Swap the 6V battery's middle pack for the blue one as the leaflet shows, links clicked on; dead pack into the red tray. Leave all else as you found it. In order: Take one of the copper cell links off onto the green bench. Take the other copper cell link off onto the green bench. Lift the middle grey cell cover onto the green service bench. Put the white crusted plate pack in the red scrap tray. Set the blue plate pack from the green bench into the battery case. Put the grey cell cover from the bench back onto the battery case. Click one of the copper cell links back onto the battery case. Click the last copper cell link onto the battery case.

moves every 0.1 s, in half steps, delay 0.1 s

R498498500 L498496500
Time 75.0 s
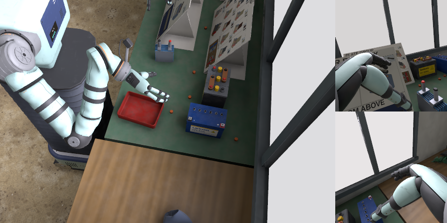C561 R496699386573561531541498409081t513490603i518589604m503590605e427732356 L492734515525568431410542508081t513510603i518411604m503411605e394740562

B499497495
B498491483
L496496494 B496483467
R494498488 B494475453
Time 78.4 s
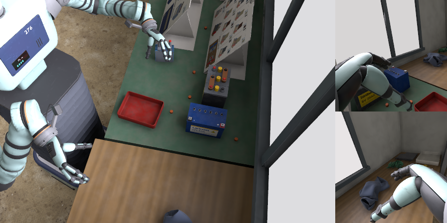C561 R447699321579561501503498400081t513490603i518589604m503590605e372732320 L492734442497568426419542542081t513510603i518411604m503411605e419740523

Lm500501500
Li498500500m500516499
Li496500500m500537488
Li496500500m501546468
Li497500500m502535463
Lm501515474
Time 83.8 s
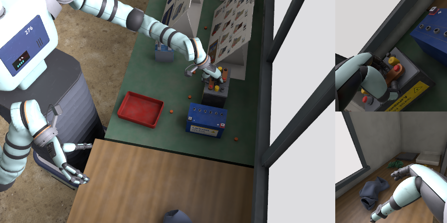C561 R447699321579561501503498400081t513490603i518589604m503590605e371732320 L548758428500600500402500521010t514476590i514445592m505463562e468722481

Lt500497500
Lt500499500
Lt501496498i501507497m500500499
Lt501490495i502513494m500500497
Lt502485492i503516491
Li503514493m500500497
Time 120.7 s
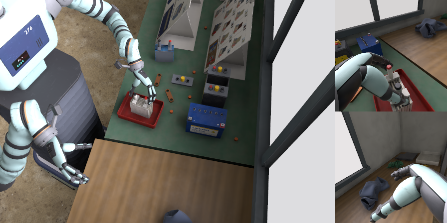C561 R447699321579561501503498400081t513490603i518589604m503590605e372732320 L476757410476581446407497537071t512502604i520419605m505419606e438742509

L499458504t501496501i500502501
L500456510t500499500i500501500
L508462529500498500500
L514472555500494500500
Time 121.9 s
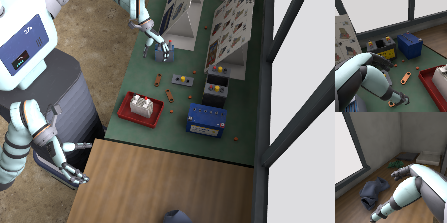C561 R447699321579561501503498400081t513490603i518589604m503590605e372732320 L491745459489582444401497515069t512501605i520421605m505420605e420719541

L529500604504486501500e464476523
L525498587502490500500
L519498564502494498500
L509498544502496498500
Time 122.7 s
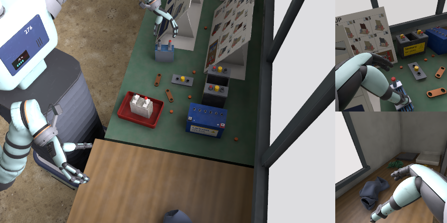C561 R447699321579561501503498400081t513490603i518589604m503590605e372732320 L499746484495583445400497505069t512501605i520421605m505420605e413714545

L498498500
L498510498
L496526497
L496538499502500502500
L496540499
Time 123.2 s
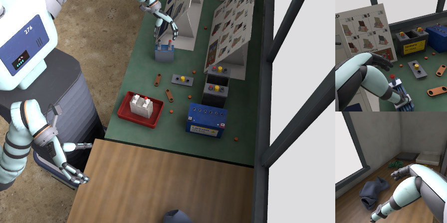C561 R447699321579561501503498400081t513490603i518589604m503590605e372732320 L499752484494583445400496505069t512501605i520421605m505420605e413717544

L498534500
L498524500
L496510499
hold
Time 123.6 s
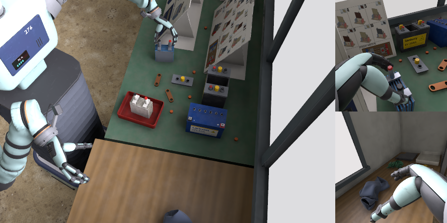C561 R447699321579561501503498400081t513490603i518589604m503590605e372732320 L499758484494584445400496505069t512501605i520421605m505420605e413720542

hold
Lt500498500i500502500m500502500
Lt500493500i500508500m500508500
Lt500489500i500512500m500512500
Lt500490500i500512500m500512500
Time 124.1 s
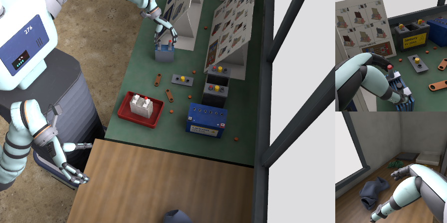C561 R447699321579561501503498400081t513490603i518589604m503590605e372732320 L499758484494584446400496505059t513497605i520426605m505425606e412720542

Lt500498500i500501500m500500499
Lt501491500i499503500m500504499
Lt501479498i499508499m500510498
Lt502471495i499514498m500515497
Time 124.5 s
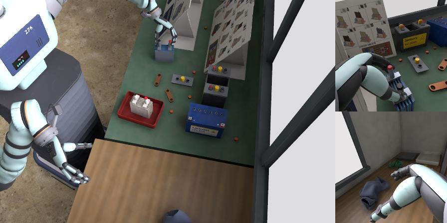C561 R447699321579561501503498400081t513490603i518589604m503590605e372732320 L499758484494584446400496505054t513494605i520429605m505427605e412720542

hold
Lt502471494i498515498m500517497
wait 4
L498488500
L498480500
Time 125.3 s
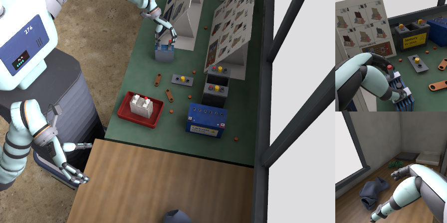C561 R447699321579561501503498400081t513490603i518589604m503590605e372732320 L499758484494584446400496505051t513493605i521431605m504428605e412720542

L500466498
L501456494e509486505
L508442489
L517436484498502498500
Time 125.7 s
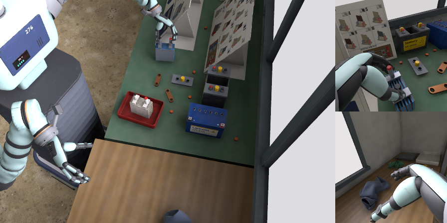C561 R447699321579561501503498400081t513490603i518589604m503590605e371732320 L500752483494584446400496505051t511493604i520431605m504428605e415716544

L526438474498504498500
L536438465500504500500
L545438458500504500500
L552440451500506498500
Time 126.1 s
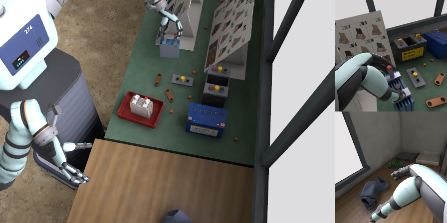C561 R447699321579561501503498400081t513490603i518589604m503590605e371732320 L508739477492584446400496508050t511492604i520431605m504428605e428709543

L555444448500506498500e580480470
L555448448498504500500
L557452446498506500500
L559454446500506498500
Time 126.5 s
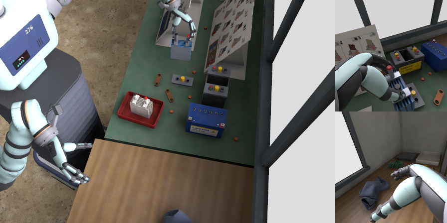C561 R447699321579561501503498400081t513490603i518589604m503590605e371732320 L520730465489584446401495512050t511492604i520431605m504428605e446704535

L559456444500504498500
L561460443498506498500t505471494
L561464443498506498500
L559468442498504498500
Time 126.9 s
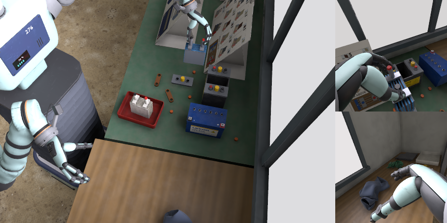C561 R447699321579561501503498400081t513490603i518589604m503590605e371732320 L535722453486583447402495517050t511492604i520431605m504428605e461703521

L557472444501504496500
L555476448501504496500
L546482452
L539490457498502498500
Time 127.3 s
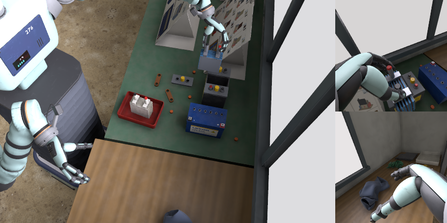C561 R447699321579561501503498400081t513490603i518589604m503590605e371732320 L548718441485584447402495520050t512492604i520431605m504428605e471701505

L529496466
L520502475
L511504483500500498500
L503504492
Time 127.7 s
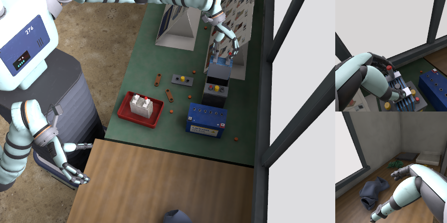C561 R447699321579561501503498400081t513490603i518589604m503590605e371731320 L555720434485583447402496521050t512492604i520431605m504428605e475701496

L499500496
hold
hold
hold
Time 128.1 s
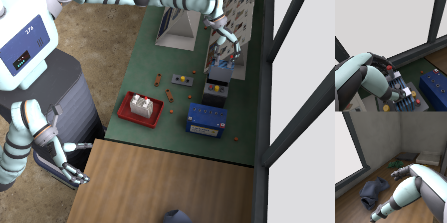C561 R447699321579561501503498400081t513490603i518589604m503590605e371731320 L556721434485584447402496521050t512492604i520431605m504428605e475701495

Lt504471495i497515498m502516497
hold
L494490499
hold
L494490501
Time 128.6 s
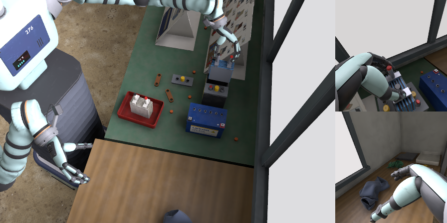C561 R447699321579561501503498400081t513490603i518589604m503590605e371732320 L556721433485584447402496521050t512493605i520431605m504428605e475701495

hold
hold
L495496503
L497504508
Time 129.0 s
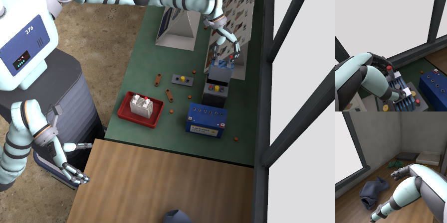C561 R447699321579561501503498400081t513490603i518589604m503590605e371732320 L555721434485584447402496521050t512493605i520431605m504429605e475702495

L498510512500498500500
L498512512
L497514506500498500500
L496516499
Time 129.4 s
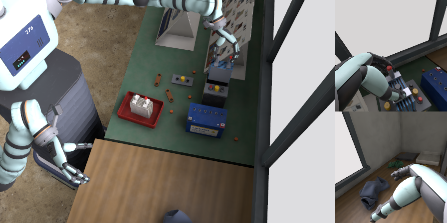C561 R447699321579561501503498400081t513490603i518589604m503590605e371732320 L556726436486584447402496520051t512493605i520431605m504429605e474704496

L494516497
L494514497
L494512499
L494512499
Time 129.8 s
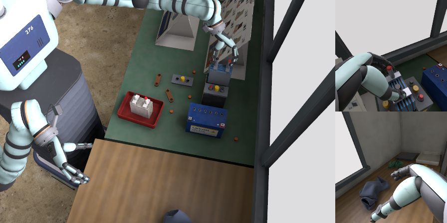C561 R447699321579561501503498400081t513490603i518589604m503590605e371732320 L556731435486583447402496520051t512493605i520431605m504429605e473706496

L496514497
L496518497
L493526495
L493532493
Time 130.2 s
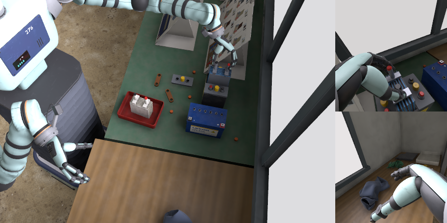C561 R447699321579561501503498400081t513490603i518589604m503590605e371732320 L556737435486584447402496520051t512493605i520431605m504429605e472709494

L495540493
L495544493
L494540497
L494536499
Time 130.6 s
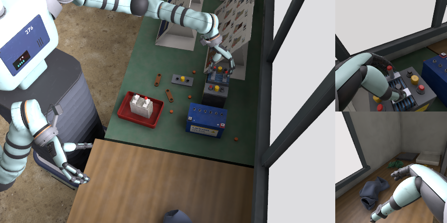C561 R447699321579561501503498400081t513490603i518589604m503590605e371732320 L556748433486584447402496520051t512493605i520432605m504429605e471713492

L494528499
L494520499
L496510499
L496504499
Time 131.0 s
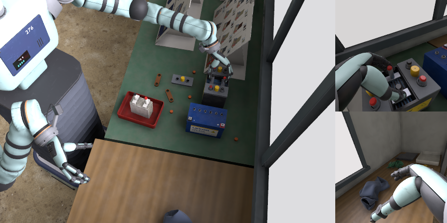C561 R447699321579561501503498400081t513490603i518589604m503590605e371732320 L556756433486584447402496520051t512493605i520432605m504429605e470716490

L496498499
hold
hold
hold
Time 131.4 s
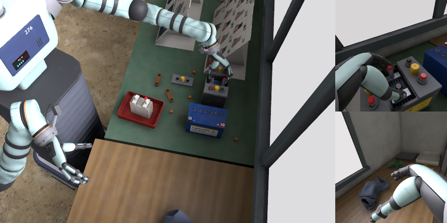C561 R447699321579561501503498400081t513490603i518589604m503590605e371732320 L555757433486584447402496520051t513493605i520432605m504429605e470716489

L496500499t502484499i498507500m501508499
Lt499500500i499500500m500500501
Lt500501500i500499500m500499500
Lt500501500i500499500m500499500
Lt500501500i500499500m500498500
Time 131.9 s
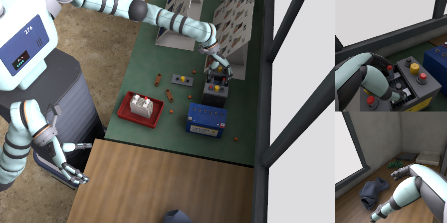C561 R447699321579561501503498400081t513490603i518589604m503590605e371732320 L555757433486584447402496520055t513495605i521429605m504427605e470716489

Lt500502500i499498500m500498500
Lt500508500i499491500m501491500
Lt500506500i499489500m501489500
Lt500503500i500493500m501489500
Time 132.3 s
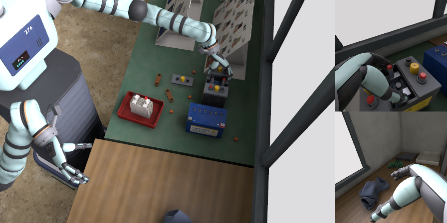C561 R447699321579561501503498400081t513490603i518589604m503590605e371732320 L555757433486584447402496520064t513499605i520421606m505424605e470716489

Lt500503499i500499499m501489499
L498488500t500504499i500502500m501488499
L498472500m500488499
L498460500t500496500i500505500m500506500
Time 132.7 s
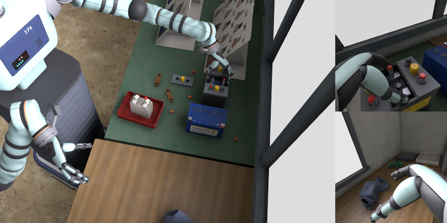C561 R447699321579561501503498400081t513490603i518589604m503590605e371732320 L555754433486584447402496520071t513501604i520420605m506415605e471716490

L494454501500496500500t500489500i500510500
L478458511500488500500t500488500i500511500m499512500
L454468521500478500500t500489500i500512500m499511500
L435480530500464498500t500489500i500511500m500512500e457518582
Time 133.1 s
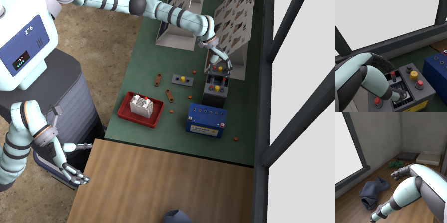C561 R447699321579561502503498400081t513490603i518589604m503590605e371732320 L551747436491584446401496510047t513490605i520433605m505428605e468715500

L420492536500452498500i500505500m500512500e445526579
L414504535500442500500t500497500i500504500m500505500
L414514533500436498500t500497500m500504500
L418528532500434498500t501491498i500507499m500505499
